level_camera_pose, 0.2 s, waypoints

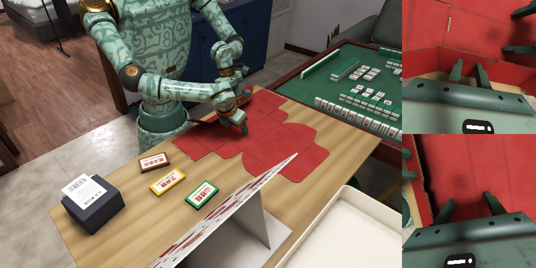R 109 644 784, 32 90 29, 67 0 -74, 70. L 110 621 920, 24 94 -26, -74 0 -67, 30. Base. Camera 1442, -3 65 76, 100 5 0
R527661446532590529567500426070 L528655480524594474426500433030 B500500500

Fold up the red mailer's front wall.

R527663446532591528567500426070 L524651483523594474426500433030
